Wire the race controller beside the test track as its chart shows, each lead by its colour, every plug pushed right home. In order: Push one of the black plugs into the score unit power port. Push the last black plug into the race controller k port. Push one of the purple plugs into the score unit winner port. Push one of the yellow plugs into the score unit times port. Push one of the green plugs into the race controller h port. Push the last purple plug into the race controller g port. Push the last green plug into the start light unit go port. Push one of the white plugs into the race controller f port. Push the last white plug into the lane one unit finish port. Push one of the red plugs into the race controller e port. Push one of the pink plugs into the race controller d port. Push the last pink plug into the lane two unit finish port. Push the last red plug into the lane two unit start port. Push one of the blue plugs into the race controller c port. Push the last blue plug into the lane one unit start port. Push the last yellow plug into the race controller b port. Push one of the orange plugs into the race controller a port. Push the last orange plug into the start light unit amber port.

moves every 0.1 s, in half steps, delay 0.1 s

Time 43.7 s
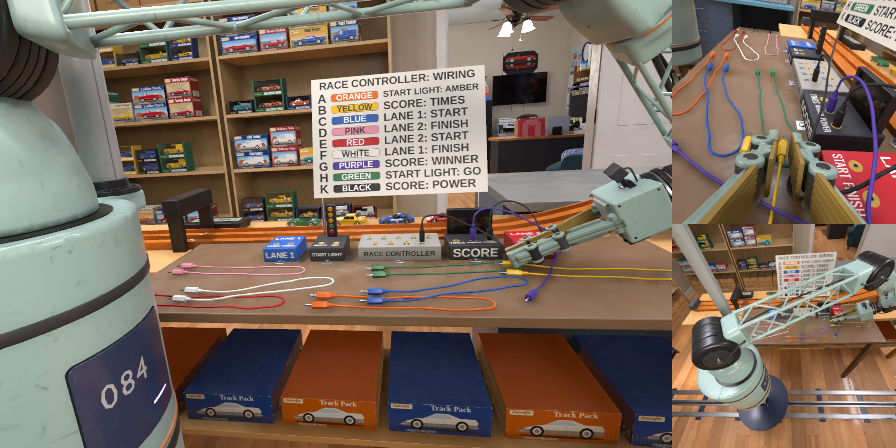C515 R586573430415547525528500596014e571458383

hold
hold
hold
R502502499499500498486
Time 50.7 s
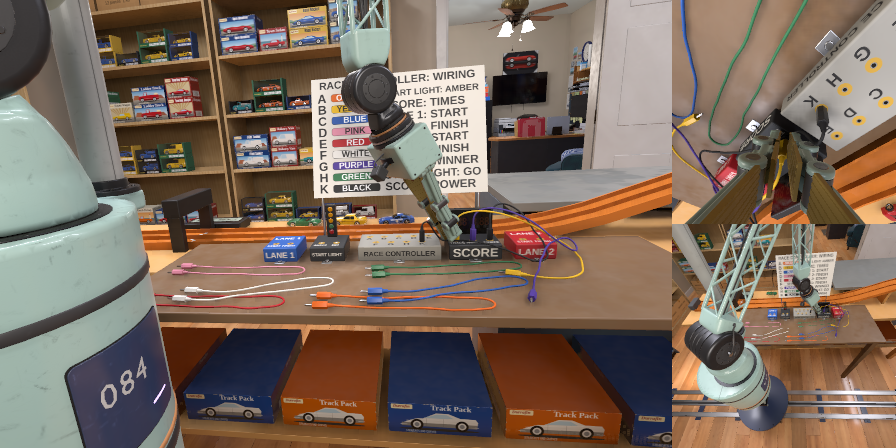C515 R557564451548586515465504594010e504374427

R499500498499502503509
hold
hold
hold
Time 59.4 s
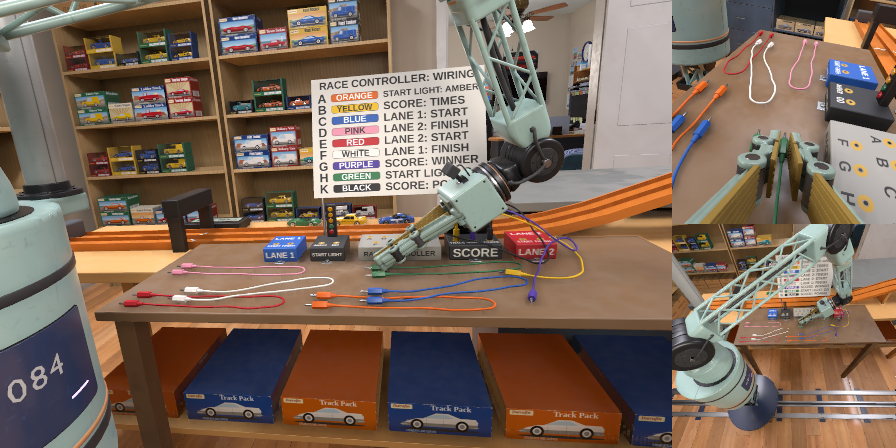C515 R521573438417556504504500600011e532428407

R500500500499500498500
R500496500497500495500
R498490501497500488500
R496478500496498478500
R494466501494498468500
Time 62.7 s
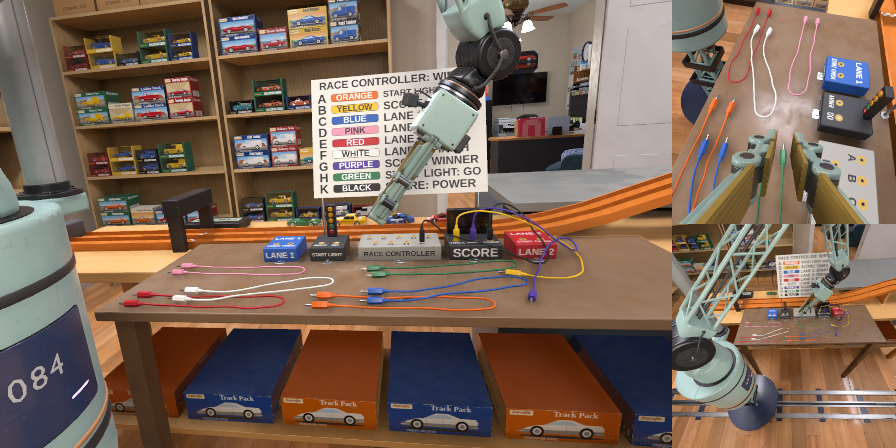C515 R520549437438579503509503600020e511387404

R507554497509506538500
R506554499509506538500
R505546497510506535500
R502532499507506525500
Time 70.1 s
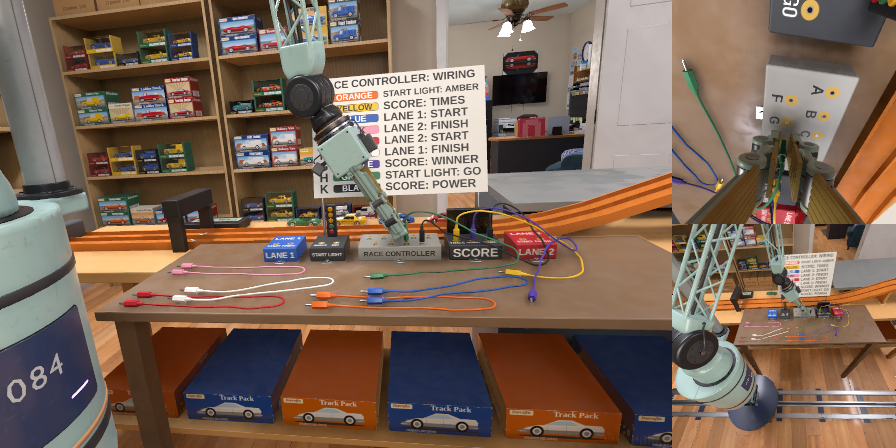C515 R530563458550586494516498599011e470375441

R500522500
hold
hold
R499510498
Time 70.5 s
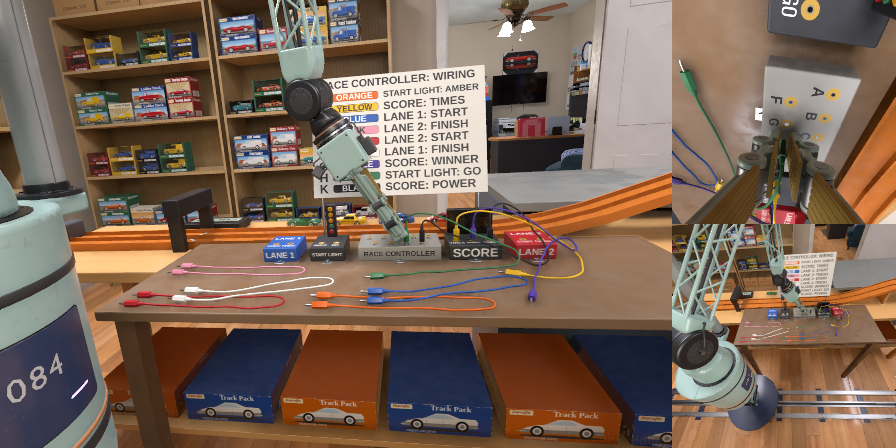C515 R530564458551586493516498599011e470377443

R499502498501500506510
R499500498500500504509
hold
hold
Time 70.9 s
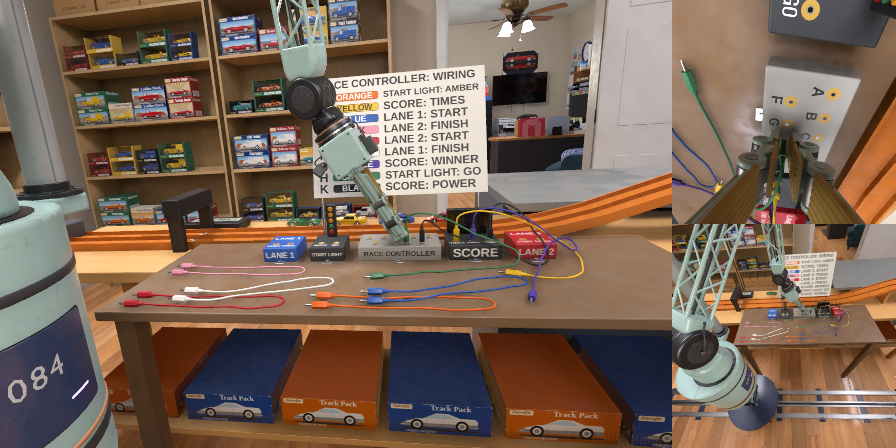C515 R530564458549587493516499599016e471376442

hold
R500494500501500502500
R498488501500498504500
R496474500498496505500
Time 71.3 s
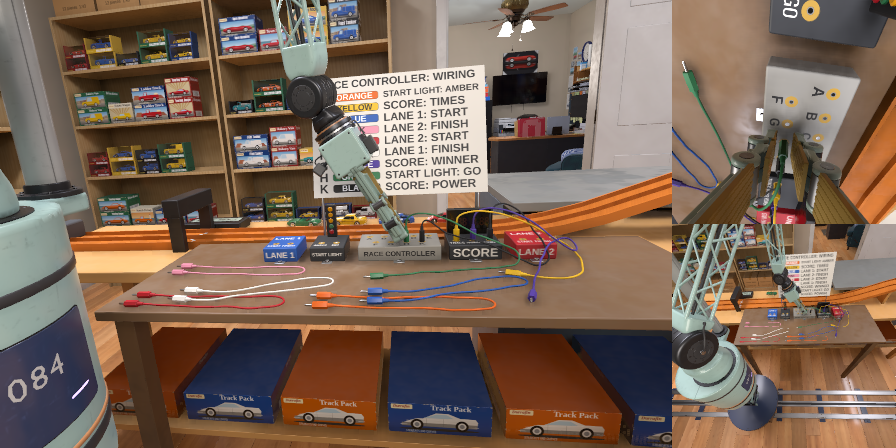C515 R530563458548587493516499599020e471375441

R494460501495496509500
R491448500494494511500
R491438500496494511500
R496434495496494511500
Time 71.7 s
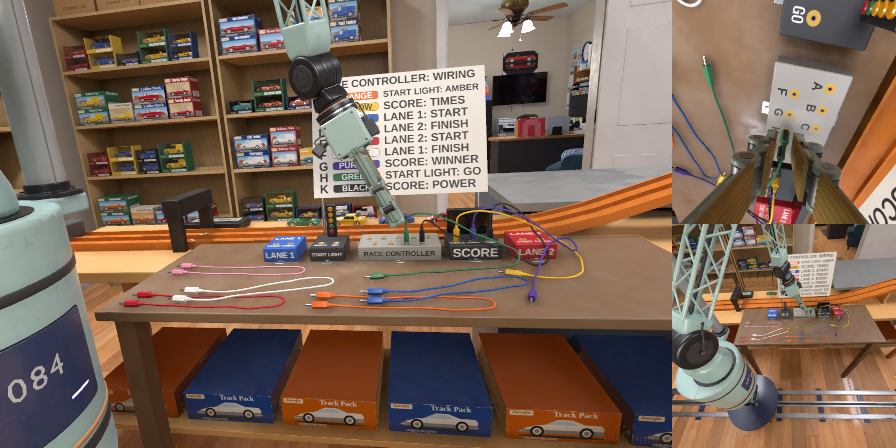C515 R528554458543590492512503599020e467368435

R502434490494494511500
R516440477494494511500
R526448466494494511500
R539460456495494513500
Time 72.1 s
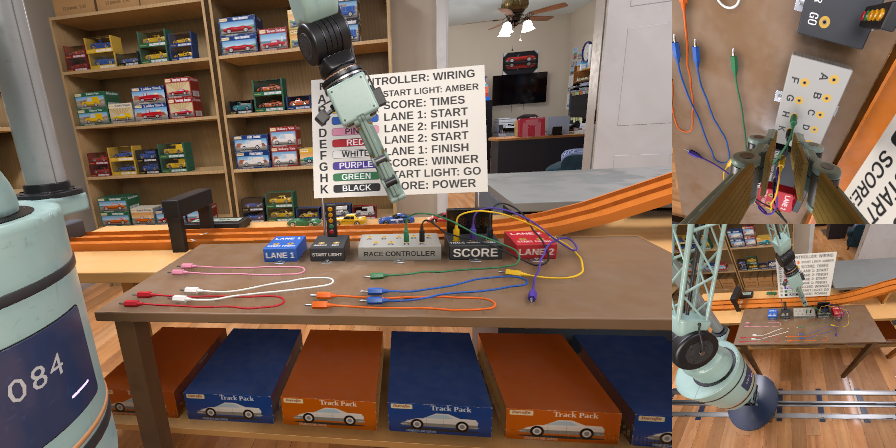C515 R530540454537593491506507600020e463357424

R545474450493494514500
R550486446491492515500
R550492446491490515500
R551496443490488518500
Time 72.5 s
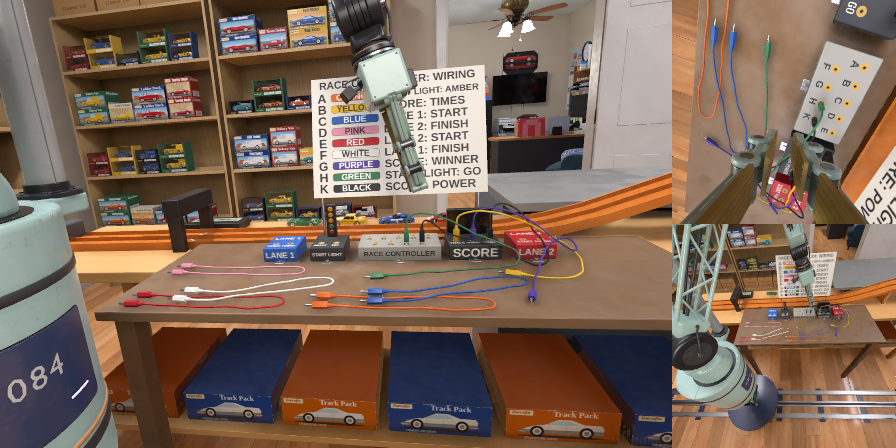C515 R540535444527596488500512599020e469353413

R549500440490486520500
R549504440488484526500
R548506443485482529500
R549508444482478533500
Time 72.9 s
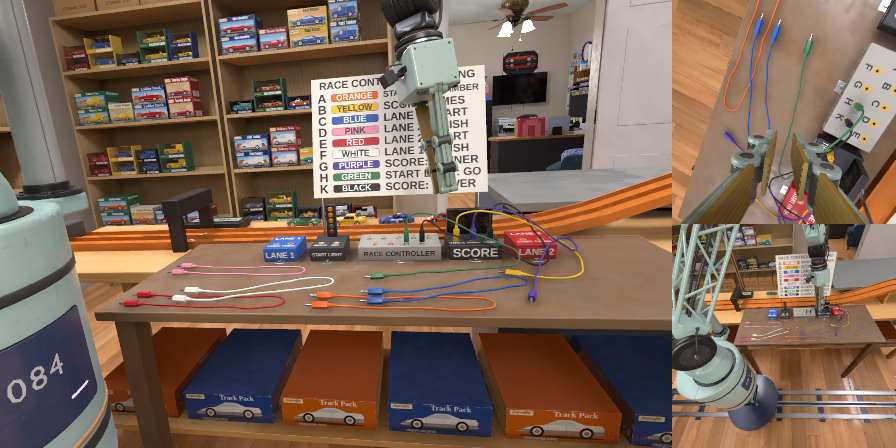C515 R551535431511598483486518597020e480357405

R549510444481476535500
R549514444480476538500
R547518445478476539500
R548526447478474539500
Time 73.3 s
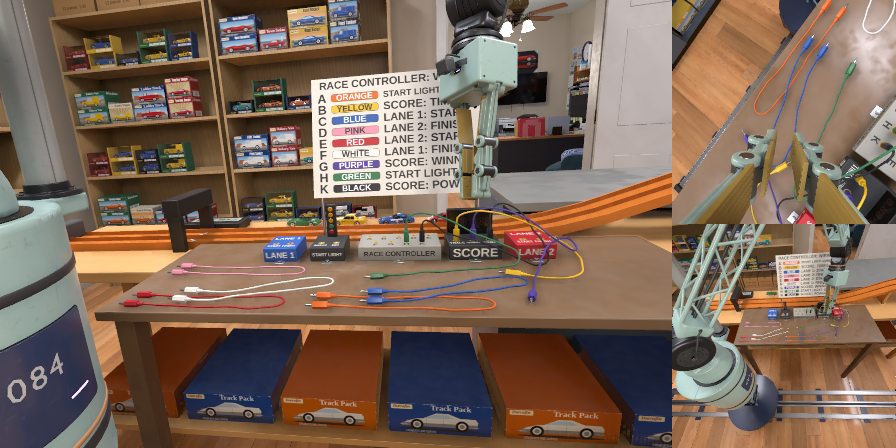C515 R561537419488595471464523590020e497370403

R546532448478474539500
R544538451479474536500
R538542458478476534500
R533546463478476534500
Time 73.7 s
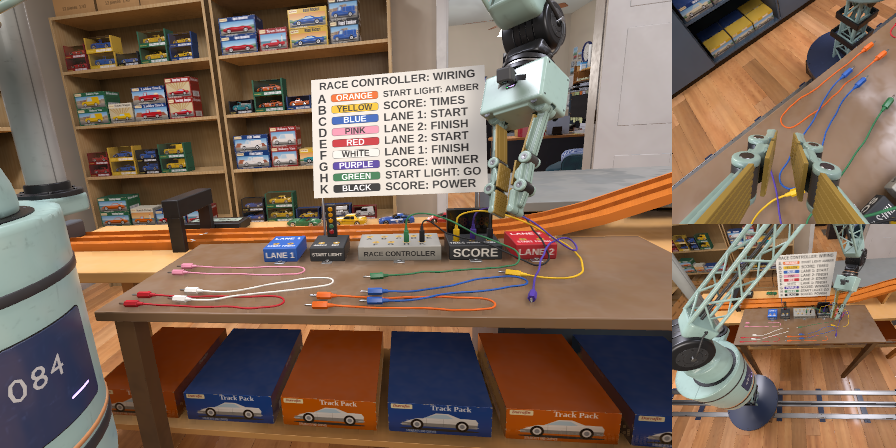C515 R571543409468584455441520579020e515393406

R533552467478476534500
R527554472479474532500
R521556479479474532500
R516556486479476532500
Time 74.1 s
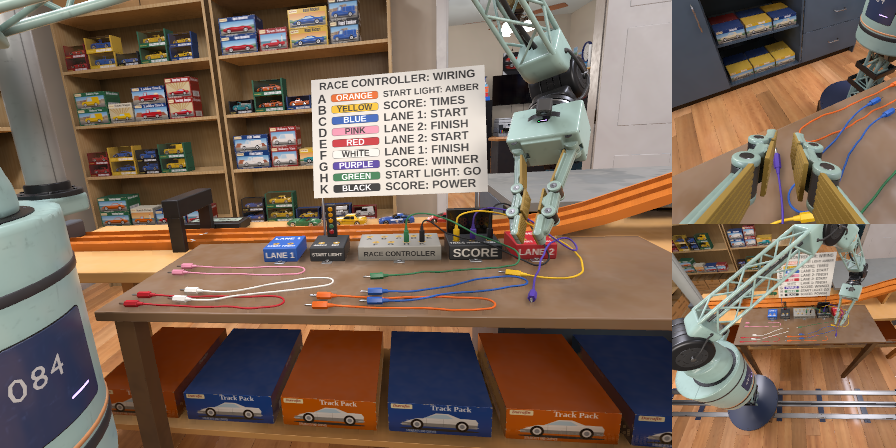C515 R577553403457567440425511565020e528422411

R512556492480478529500
R507548497483480525500
R503534501488484517500
R501520502491488509500
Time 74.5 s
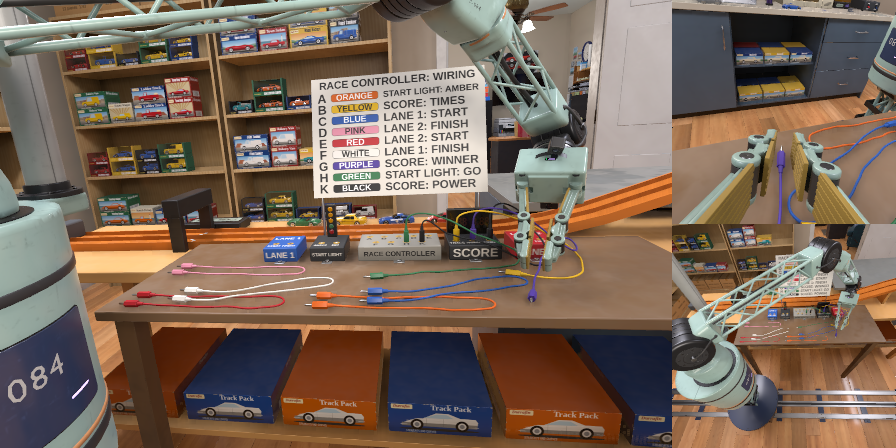C515 R580564401453551427416500554020e534450417

hold
hold
hold
R500502500
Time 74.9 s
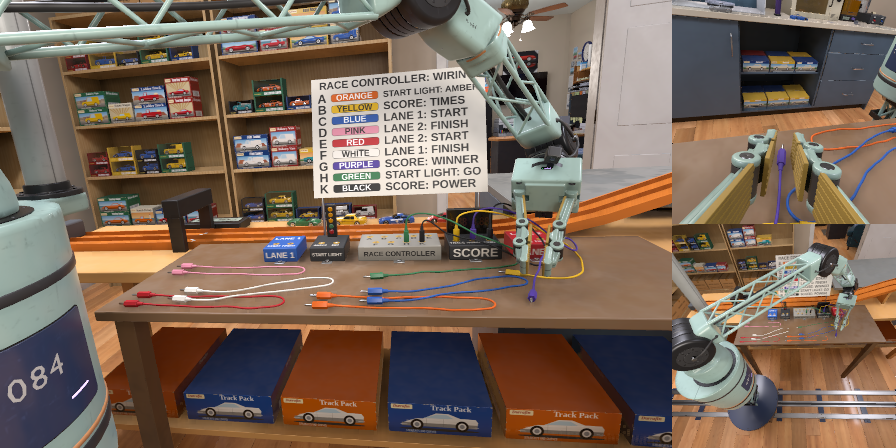C515 R580565402455547424414500551020e533456420

hold
R502502499
hold
hold
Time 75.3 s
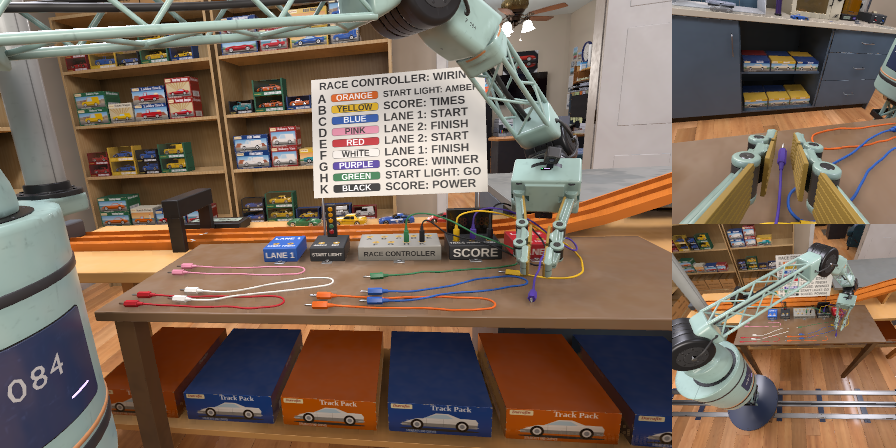C515 R580566402456547424414500550020e533457420

hold
R497506497
R495512494
R493520490
R493526490
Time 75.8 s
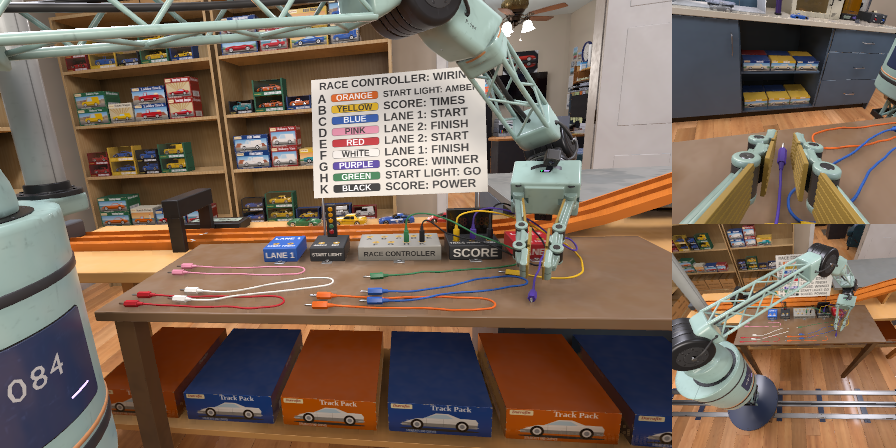C515 R579567401456547424414500550020e533457420

R494526492
R496522495
R497516497500500500500
R499510498500500500480
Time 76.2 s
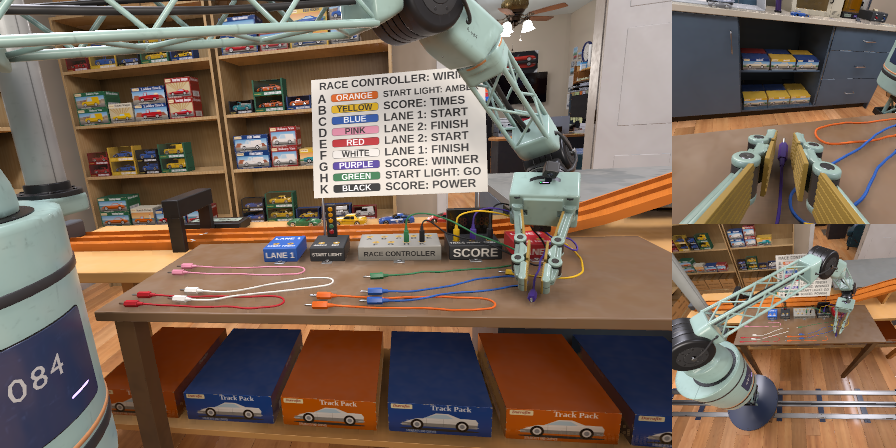C515 R578572399455547424414500551020e534459419

hold
hold
hold
hold
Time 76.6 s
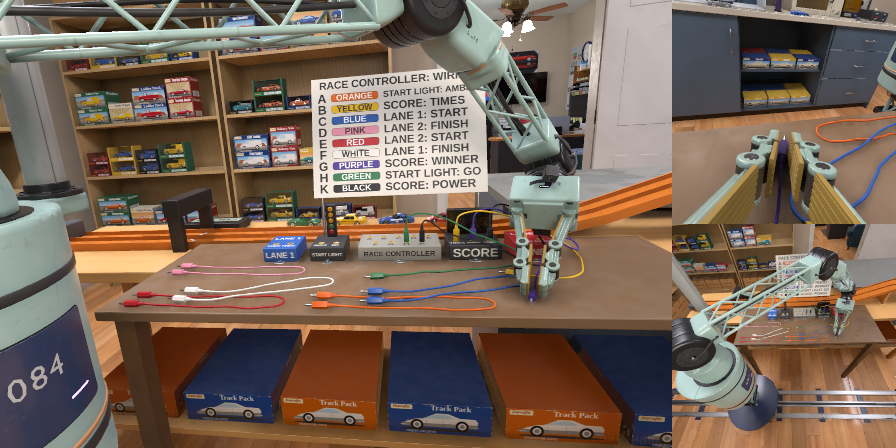C515 R578574399455547424414500551012e534460419

hold
hold
R499494498501502497500
R497486499505506491500
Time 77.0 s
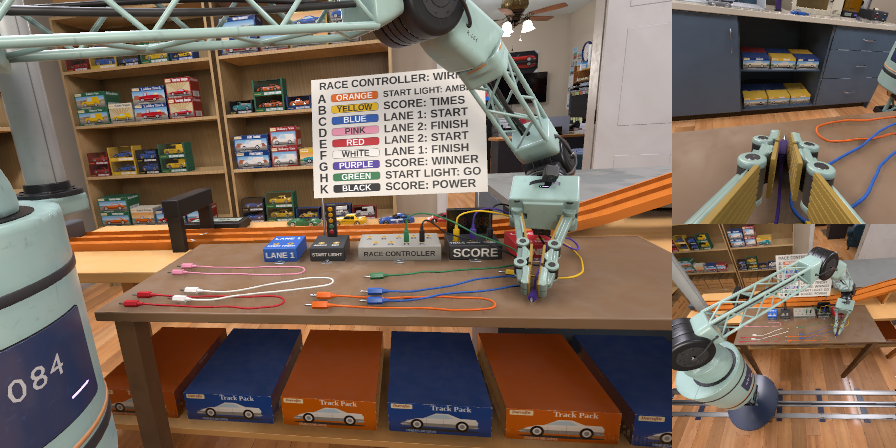C515 R578574399455547424414500551011e534460419

R496468500509512481500
R496450502515518471500
R492442506518522467500
R486440509520522467500
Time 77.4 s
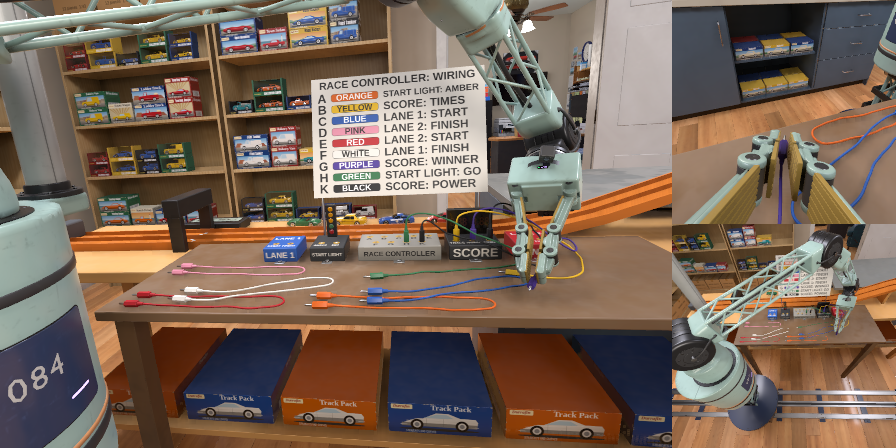C515 R577566399457558431419510558011e533445416

R484440514518522467500
R480440518518522467500
R476442524518522467500
R471444529518524467500
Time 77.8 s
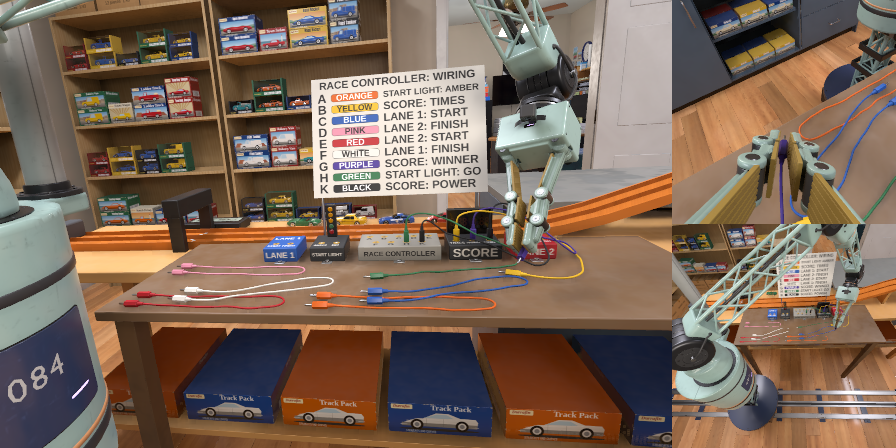C515 R573554402465576445433521572011e525414410

R467446533519524465500
R464450536521524464500
R457454544520526462500
R451460551522526461500
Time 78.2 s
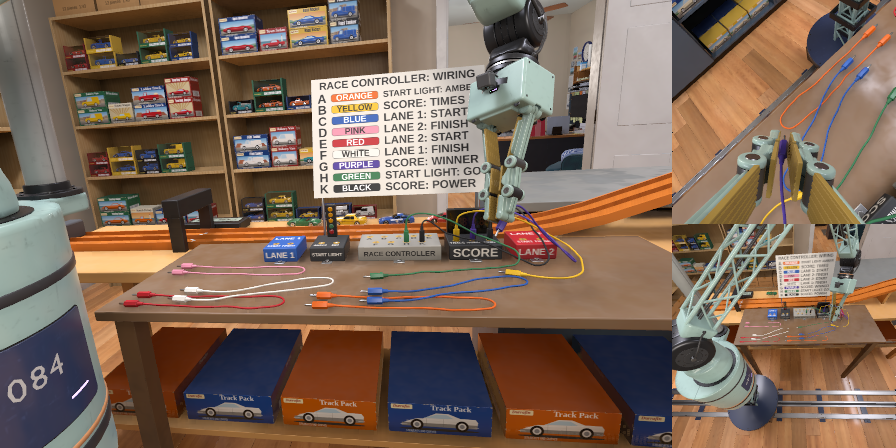C515 R565543409480590461454526585011e511386404

R447468557521526460500
R445474558521526460500
R446482560520524462500
R448486559518522467500
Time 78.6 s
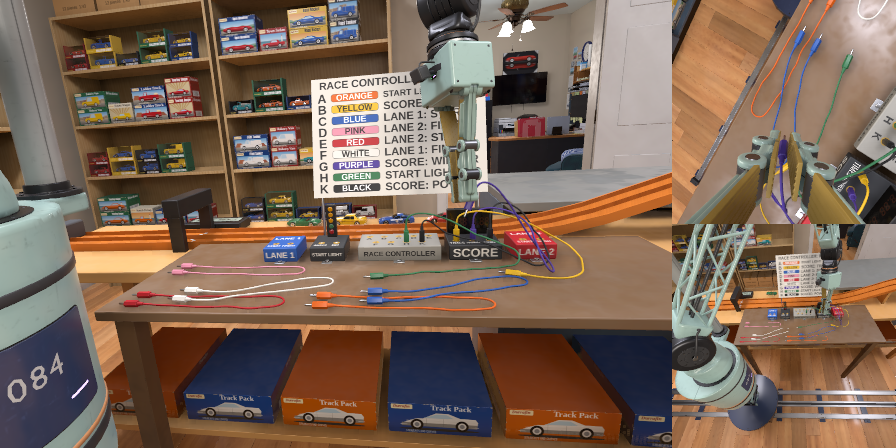C515 R553537421505597477480524595011e490363402

R448490559516518473500
R449494561514516478500
R447494562511514482500
R448494564510512482500
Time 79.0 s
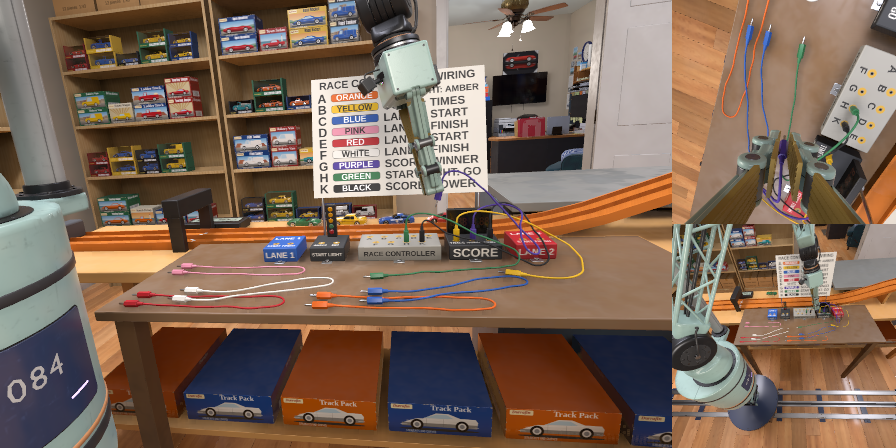C515 R542535434523596486497515599011e475354406

R448496564508512483500
R450500565509512485500
R450504565509510487500
R451510562509510487500
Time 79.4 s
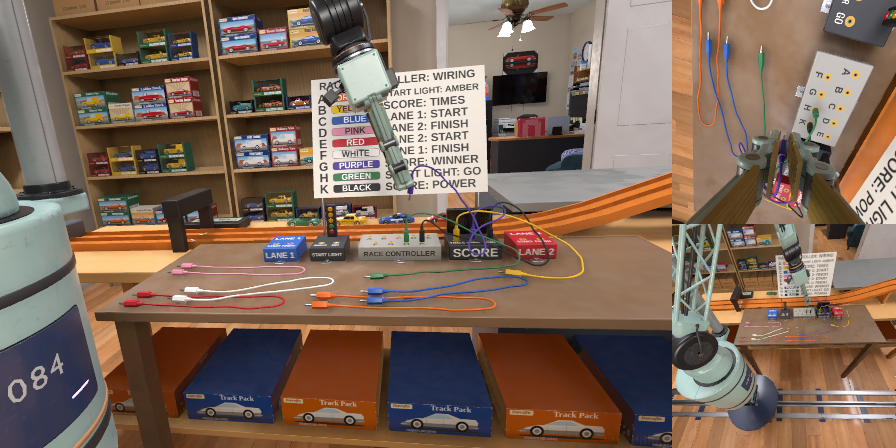C515 R530534448534593489507509599011e463351415

R460526551509508485500
R470544540508508488500
R482552524507506490500
R492550510505506491500
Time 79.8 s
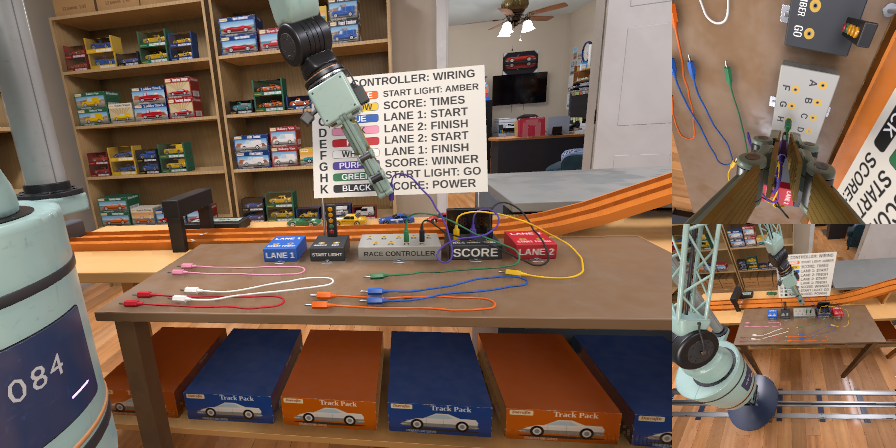C515 R522541459543590491514503599011e457355427

R499536503504504494500
R498520501503502497500
hold
hold
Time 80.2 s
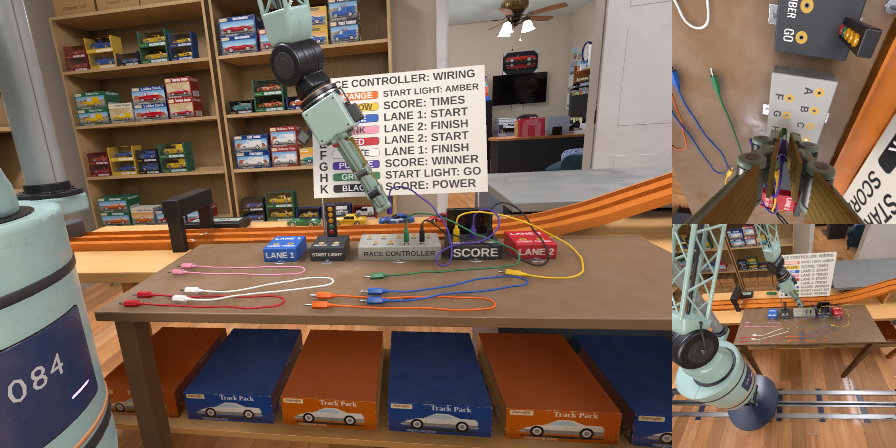C515 R521548459546588492516500599011e459361434

hold
hold
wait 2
R502498499
hold
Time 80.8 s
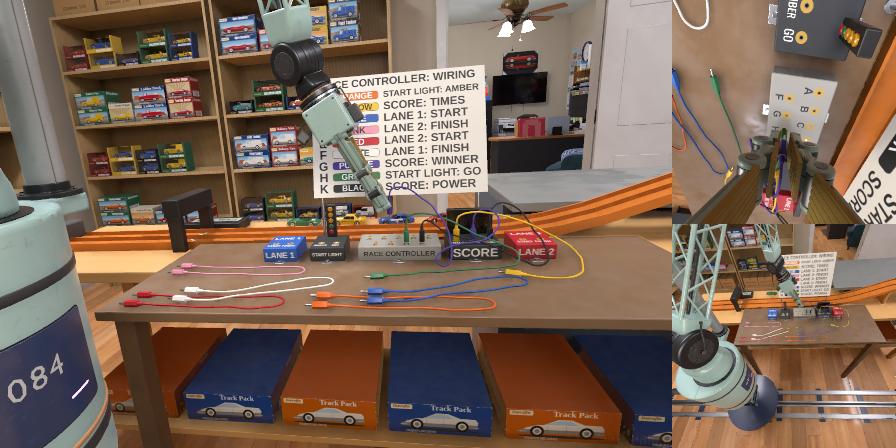C515 R521547459546588492516500599011e459361434

hold
hold
R500512500
R498526501499500498500
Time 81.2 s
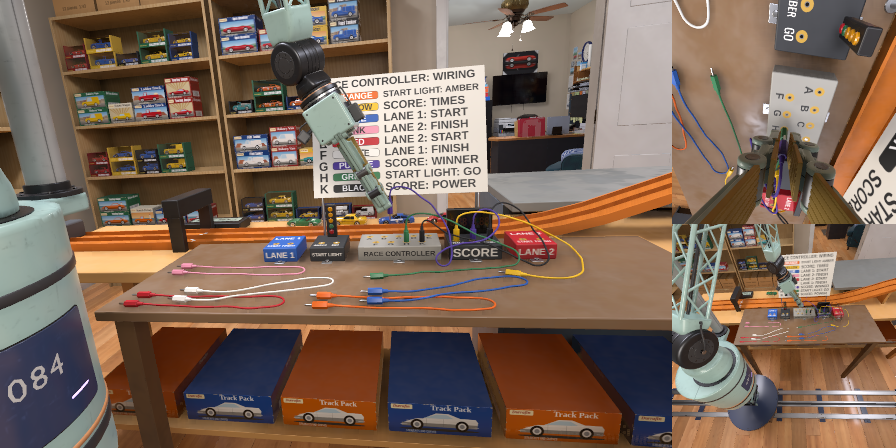C515 R522547459546588492516500599011e459361434

R500542500497500497500
R500546500
R501544502499500498500
R499534503499500498500
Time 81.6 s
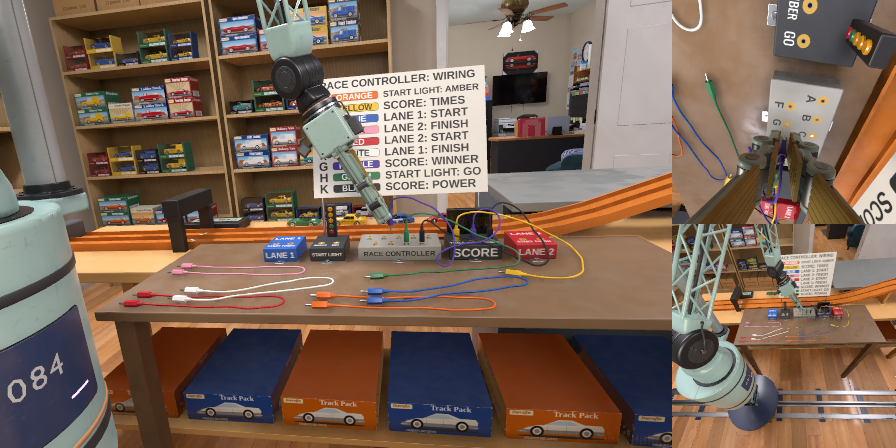C515 R522555459547588491517502599011e462368439

R498522501
R500514500
R499512498
R500512500
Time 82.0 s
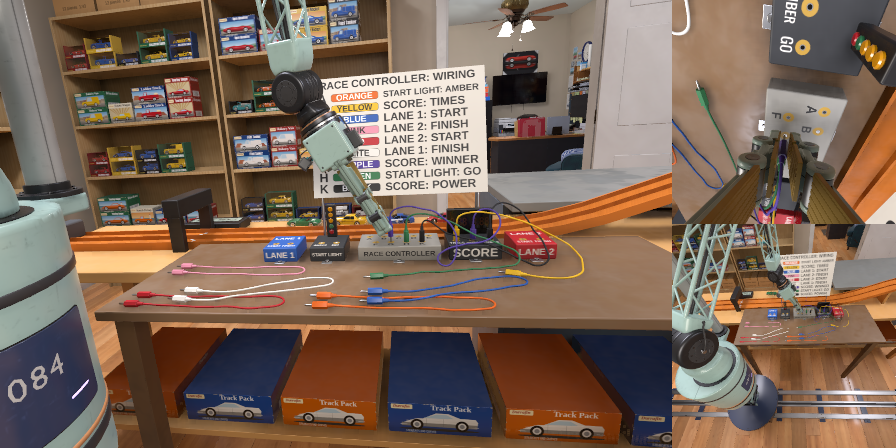C515 R522561459548587490517502599011e464373443

R499514498
R499516498
R499518498
R499520498
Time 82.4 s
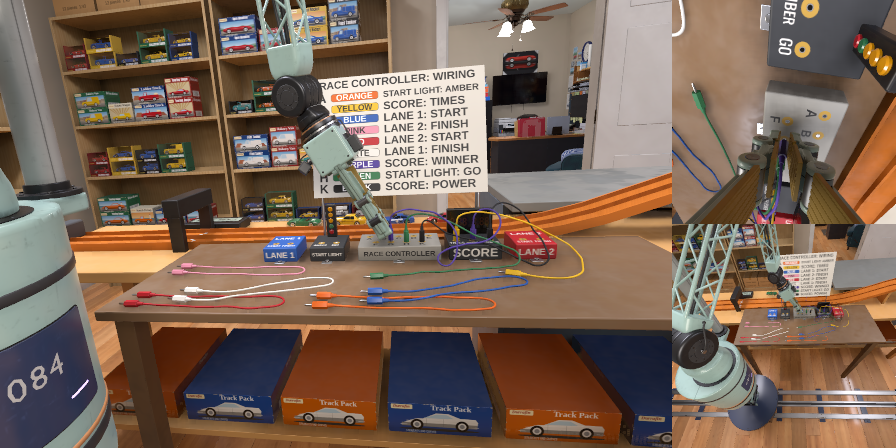C515 R522563459548587490517502599011e465375445

R499520498
R499518498
hold
hold
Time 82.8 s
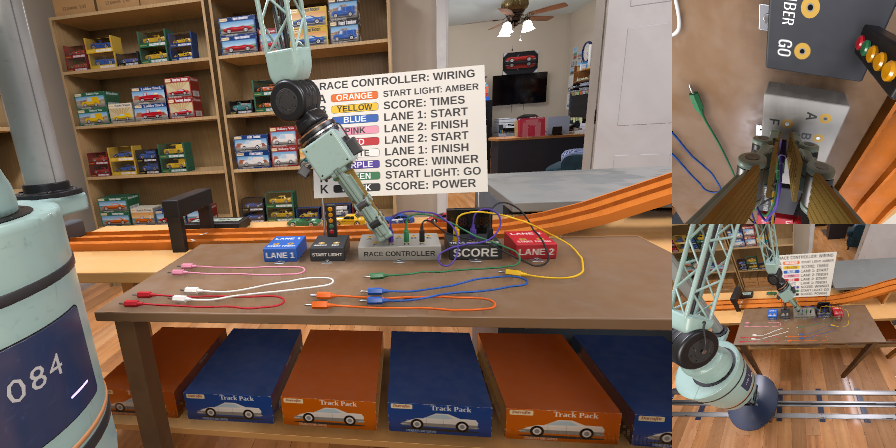C515 R522564459550586490517501599011e465376446

R499510498
R499502498500500504510
R499500498500500504509
hold
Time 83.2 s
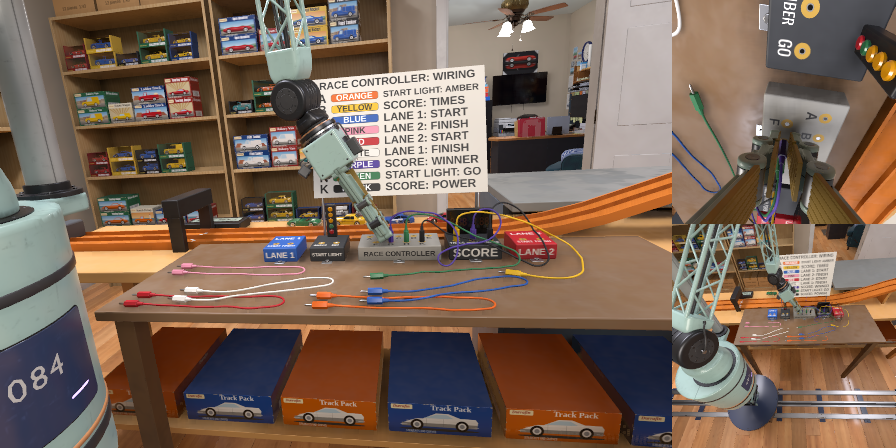C515 R522564459549587490517502599012e465376446

hold
hold
R500496500
R498490501497498503500
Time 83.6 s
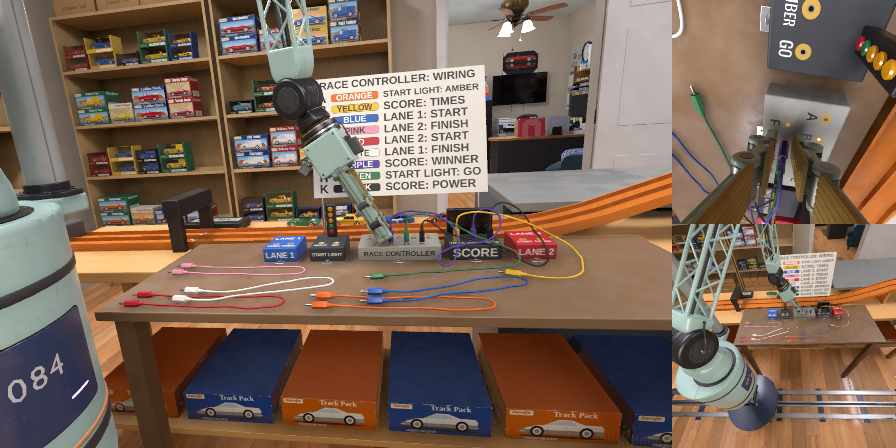C515 R521564459548587490517502599020e465375445

R496478502494496505500
R496468500492496506500
R493458499491494509500
R492448502492492510500
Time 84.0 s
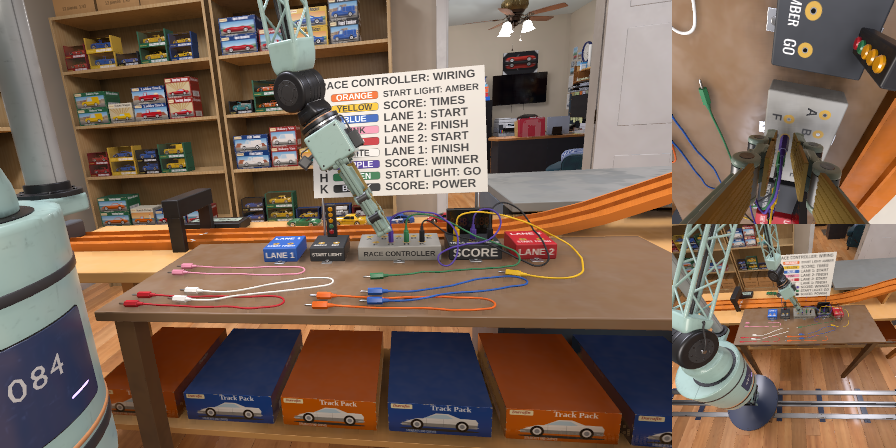C515 R521560459546588488514506599020e463372443

R492442502493492514500
R490442498494494516500
R493442490496494515500
R497442484497496517500
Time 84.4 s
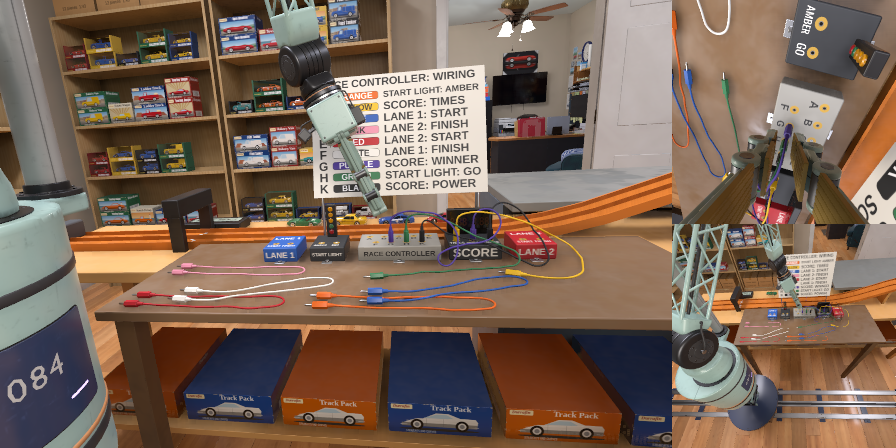C515 R519548459538591486507512599020e459362434

R503448472498498521500
R504460461499498522500
R505470449500500524500
R507480444498502525500
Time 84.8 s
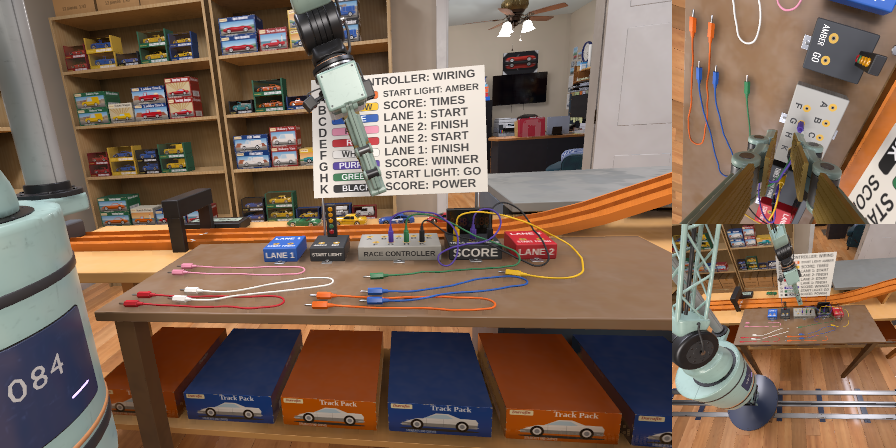C515 R519536454526595486503514599020e459353422

R504492441498502529500
R499502441499502536500
R497514442500502542500
R499524445501504546500
